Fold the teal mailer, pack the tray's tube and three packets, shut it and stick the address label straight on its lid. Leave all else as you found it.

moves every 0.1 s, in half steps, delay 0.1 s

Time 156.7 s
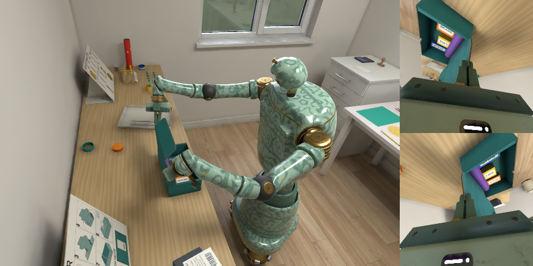C539 R458701505499582442599495491002e522677564 L482699429467582547421504438002e567680398

R530500500497548510500 L525502517497450508500
R530502498497548510500 L523502519499450508500
R528502496495546509500 L523502519499452508500
R525504494493546509500 L519504521499454510500
R525502492493546509500 L517504522501454510500
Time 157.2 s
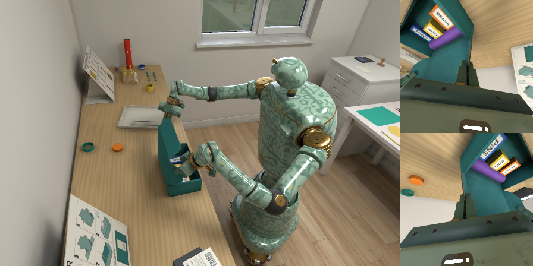C539 R465701505467579447587503451002e527690581 L487699433443578525455496411002e577686389

R525504490493546507500e509524505 L515506522501454510500
R523504489491546507500 L513506522503454510500
R520506487489546508500 L509506523504454512500
R518504487491546505500 L507506523503454510500
R518506485489544506500 L507508523506454511500
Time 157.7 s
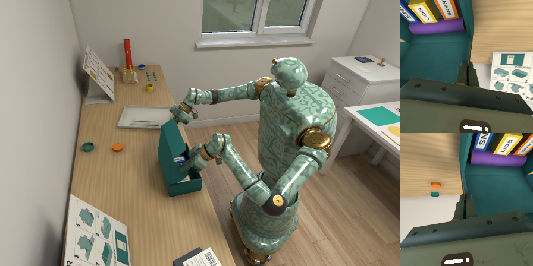C539 R471703503441571462557504418002e530696582 L491701438430571498498495400002e576688390

R518506485487544508500 L507508523506456513500
R523512489486538514500 L509514523505460519500
R525518492483530523500 L515520522500466526500
R528526498483518533500 L523528521495480535500
R531532502483508539500 L527534516490492542500
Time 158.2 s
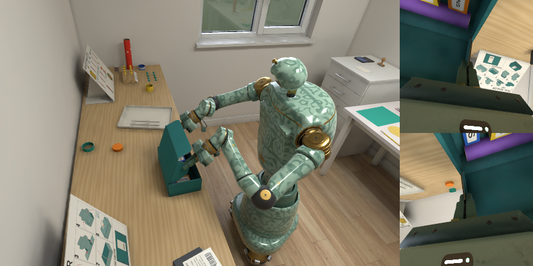C539 R476705501421558480523497403002e532703575 L494703443424558471537502407002e570694400

R529536504486500544500 L528540512486500544500
R527540506489496546500e538528549 L528544510484504545500
R523542507493492546500e533518548 L525546508480508543500
R519540507496490543500e530514540 L521544505478508540500
R512528502500492528500e519508521 L513530504483506525500
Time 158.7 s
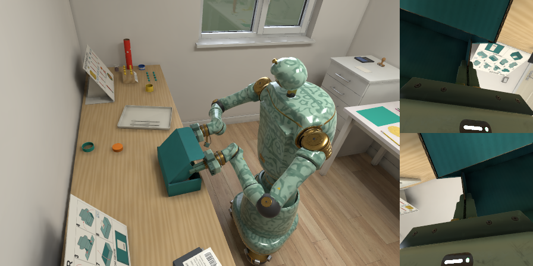C539 R483714503405519476523493403002e542713586 L501712446408520466536507407002e578705398

R506514499e507502507
Re500498500 L500506502498502500500
R501502496502498500500 L500504502
hold
hold
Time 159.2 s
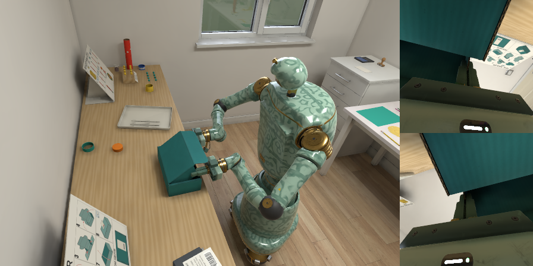C539 R484718503404506474526495404002e545715589 L502716446406506467533505406002e580706397

R501502496502498498518
hold
hold
R498500500
R503500504
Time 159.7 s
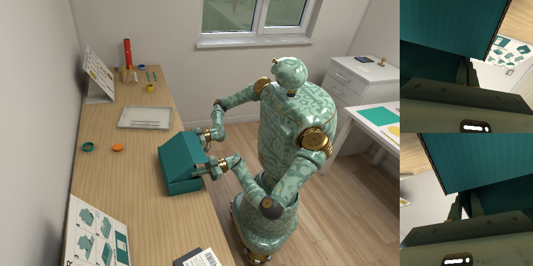C539 R485718503404507473527495404020e545715589 L502716446406506467533505406002e580706397

R532494524503500495500
R562484550504500489510e523494549
R539468573515498476500e508460570
R492452580529494465514e485418575
R474438556543486465500e465400552
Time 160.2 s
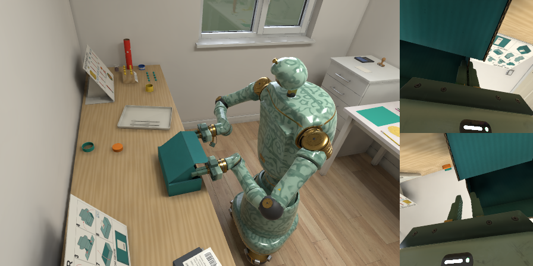C539 R492715512405517473527498404020e548712598 L502716446406506467533504406002e580706397

R483430525554478472518
R496430499559472475500
R500432486562470479503
R504440471560466481500
R510450456558464481504
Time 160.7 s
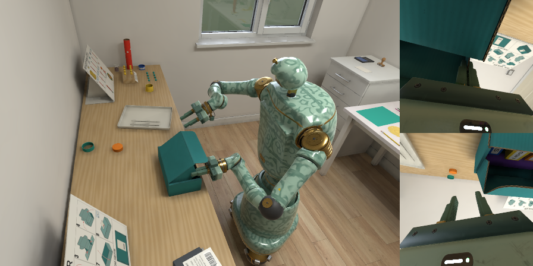C539 R489698518419552473548531418041e536689602 L502716446406506467533504406002e580706397

R520470426554460484500
R531488394551454487504
R538500375549452489500
R539504369547450489504
R539506369545450489500
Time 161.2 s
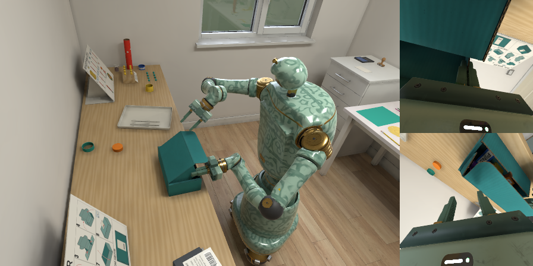C539 R494691496437574476577553464049e523673577 L502716446406506467533504406002e580706397

R540508371545450489503
R537512377541454490500
R532520390537458491500e524494373
R518532429523474495500
R504540471508490499500 L500502500500500498518
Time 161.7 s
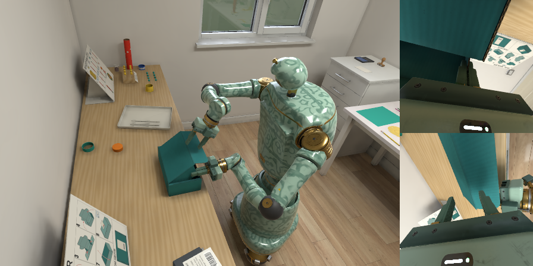C539 R503694464454588485585548521056e523665541 L502716446406506467533504406002e580706397

R496530499
hold
hold
L506498501500500498500
L539496506499500492500
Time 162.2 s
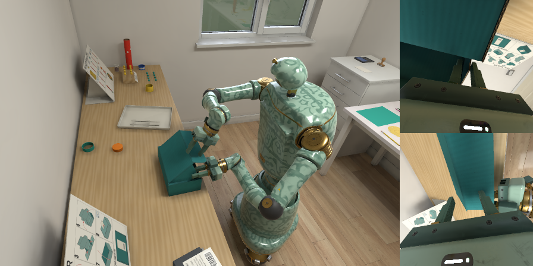C539 R503699460455588486584547527056e525669537 L502716446406506467533504406020e580706397

L576492509497502482505e527516488
L569490488494504462500e526494470
L536490458490506443504e518464457
L512490446488510433500e509442450
L507492448490514433506e504432455
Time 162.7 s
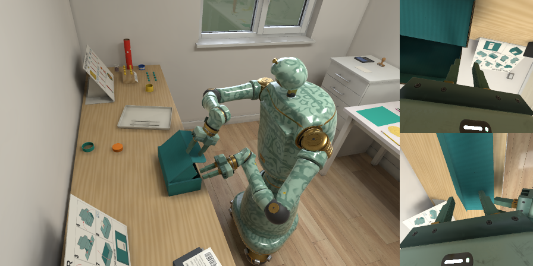C539 R503699461455588486584547526056e525669537 L514715443409529470529492405029e585705392

L500494460494520434500
L494498471497528438505
L489500481501532439500
L486502488503536441506
L483502492506540443500
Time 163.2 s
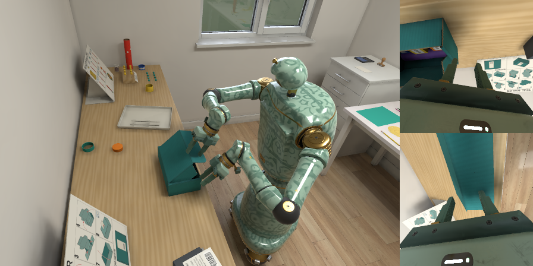C539 R503699461455588486584547526056e525669537 L513714434434573483499476403040e585687382

L481504495506544445506
L480506501507550452500
L479508507509556462506
L478514513513560480500
L479516519518564495506
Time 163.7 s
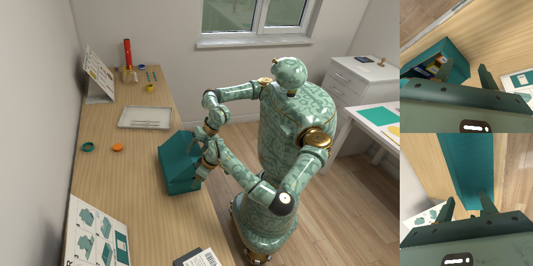C539 R503699461455588486584547526056e525669537 L508715433472596507451492413058e578681386

L479518523521564507500
L480518527524564513506
L478518528525564517500
L480516527523560517500
L488512518516540510500
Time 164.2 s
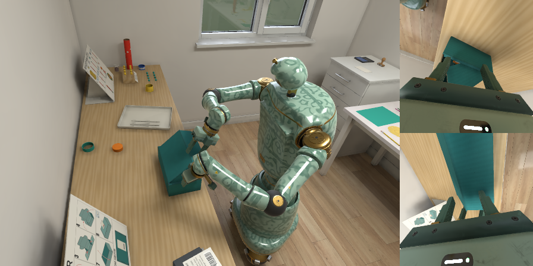C539 R503699461455588486584547526056e525669537 L502720439481590539411502454070e576690391

hold
L500498500500502502500
hold
L500500500
R500506502 L501512506
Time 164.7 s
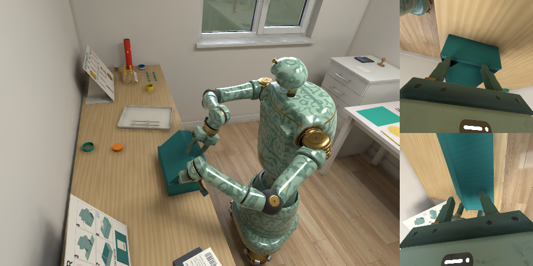C539 R503699461455588486584547526056e525669537 L500721441485587548405500470070e575692393

R499512504 L501522510500502500500
R497516505 L501524508
R497516505500500500497 L501518504e501518508
R494522503502500498500 L502516502
R488530500503500493500
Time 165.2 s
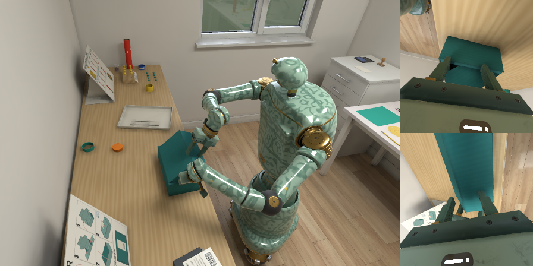C539 R503702461456588486585547526053e524671538 L500724442484586548404499471070e575695394

R484532498503500492500
R483532496503500490497
R484534498504500487500
R488536498504500487500
R494536501500502502500
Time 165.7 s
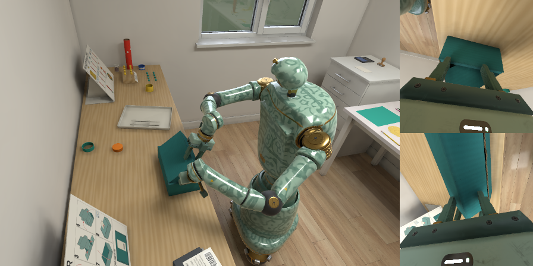C539 R501710461464592488588538527051e525675537 L500724442484586549404499470070e575695395

R500534502495500519500
R505534503492500529500
R507532505490500532509
R511522504496500513500
R513508504504500485517
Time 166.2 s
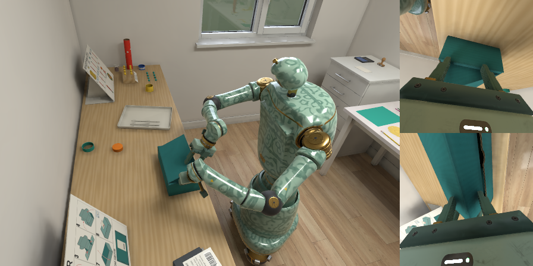C539 R502718461451586485582551525052e526682540 L500724442484586549404499471070e575695395

R515500504510500470500
R517498504511500466505
R517508506510500470500
R517518506507500477500
R515526504504500487500
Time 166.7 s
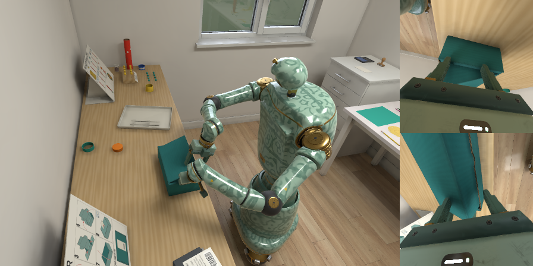C539 R505719462470595491591532528075e526680538 L500724442484586549404499471070e575695395

R510532503
R507532503
R504530501
R502526502
R502524500e506522499
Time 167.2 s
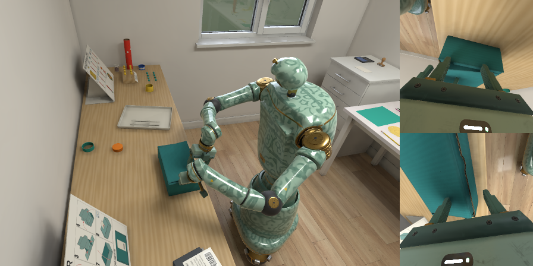C539 R508726463475596492592526528074e527684538 L500724442484586549404499471070e575695395

R502516500
hold
R500502500
hold
R498496500 L502512498496500499497
R497452507500500498500 L504484475492498503500
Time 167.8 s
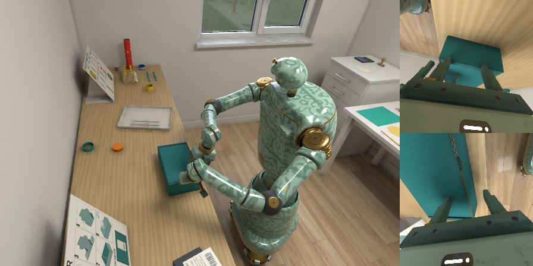C539 R508729463475596492592527528074e527686538 L500724442484586549404499471070e575695395

R490402516495500497491 L504452447486496512491
R471406551487502492500 L501440421475492526500
R453446590478504487483 L498464403465488537493
R436484614473506484500 L491484396462486542500
R431496619473506482475e505544629 L491488394460486544493
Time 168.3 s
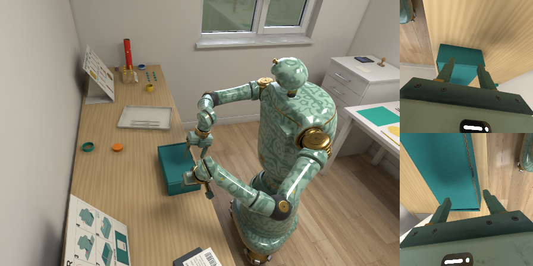C539 R503713473480597484594524525074e523679550 L500716427467589533408478467052e582691386

R433498619473506482500 L493486394460486544500
R435500619471506482492 L493486394460486546492
R435500619471506484500 L493488394460484546500
R435500619471506484492 L492488392462484544493
R434498617473506482500 L492486390460484544500
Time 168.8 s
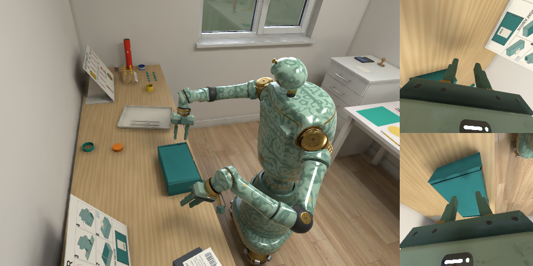C539 R485713504493591460598514515041e527688581 L498713400432573497431434472037e600695377

R434500617473506482492 L493486396462486542500
R432500617471506484500 L496492434474490530500
R436500613472506486500 L498498474
R458500575482504490500 L499500496
R486500528
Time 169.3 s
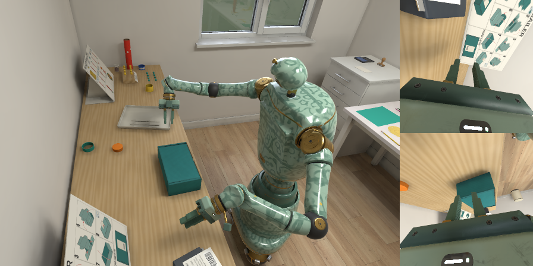C539 R468712534504578438600501508025e531688593 L496710380416547474455412486030e611698375

L502500500500500500500
L502500500
R500500500500500500500
hold
B499499504
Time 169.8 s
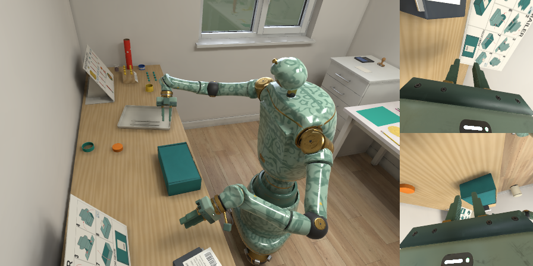C539 R466712538504576436600500507025e531687592 L496710380416547474455412486030e611698375

B493494517
B486488535
B480482551
B477479559
B478480558
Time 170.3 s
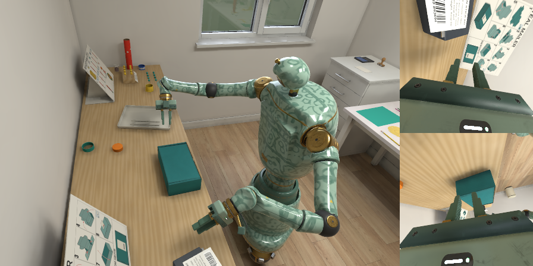C539 R467712528510576436599500516025e527687588 L512710373418547466457412482030e626698378

B482484547
B488490530
hold
hold
hold
